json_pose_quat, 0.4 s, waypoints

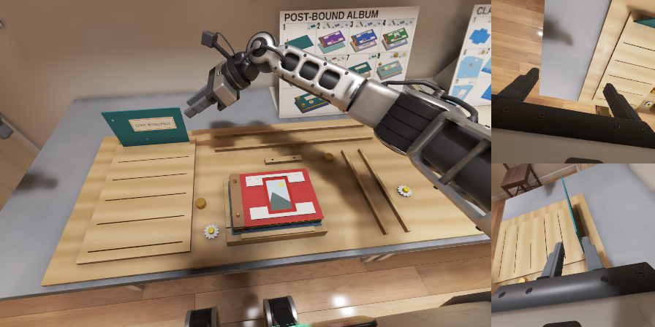R 549 69 149, 4 81 -58, 100 -8 -4, 32. L 434 435 215, 0 0 -100, -1 -100 0, 110. Base. Head -7 52. Camera 115 -9 464, 61 -8 -79, -12 -99 0
{"right": {"position": [0.549, 0.069, 0.149], "rotation": [0.324, -0.661, -0.594, -0.324], "gripper": 0.032}, "left": {"position": [0.434, 0.435, 0.215], "rotation": [0.001, 1.000, -0.007, -0.002], "gripper": 0.110}, "base": [0.000, 0.000, 0.000], "head": [-0.123, 0.905]}

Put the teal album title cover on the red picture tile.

{"right": {"position": [0.560, 0.078, 0.151], "rotation": [0.337, -0.624, -0.618, -0.340]}}
